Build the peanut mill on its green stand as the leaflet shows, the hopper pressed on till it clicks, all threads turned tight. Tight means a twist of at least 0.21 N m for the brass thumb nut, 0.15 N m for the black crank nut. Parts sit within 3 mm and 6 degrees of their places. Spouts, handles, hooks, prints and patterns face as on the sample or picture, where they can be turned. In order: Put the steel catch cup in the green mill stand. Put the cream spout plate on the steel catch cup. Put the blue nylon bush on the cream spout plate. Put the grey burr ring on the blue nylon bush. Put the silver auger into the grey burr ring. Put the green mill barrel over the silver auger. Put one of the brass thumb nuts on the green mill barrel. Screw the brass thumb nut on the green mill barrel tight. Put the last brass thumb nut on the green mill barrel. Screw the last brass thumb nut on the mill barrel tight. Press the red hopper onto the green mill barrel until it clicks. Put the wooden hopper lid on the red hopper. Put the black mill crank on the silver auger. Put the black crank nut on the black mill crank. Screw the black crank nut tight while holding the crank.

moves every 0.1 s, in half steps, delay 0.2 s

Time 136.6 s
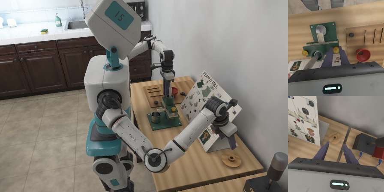C533 R590688436538591519543501410061e508668394 L528697546499600500486500599025e506636618

L506500502499610497500
L504500502499604497514
L504500502501572498500
L504500502501536498500
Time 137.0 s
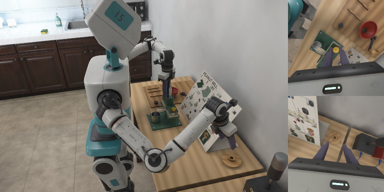C533 R590689435538591519543500410061e508668394 L528697546499600500564501577025e506638618

hold
L502500501498502499500
hold
L498500499500500500500
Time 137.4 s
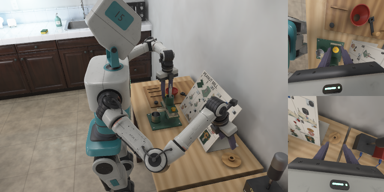C533 R590689436538591519543500410061e508668394 L529697547500600500586500551039e507639618

hold
hold
hold
L500500500500454500500e497488501
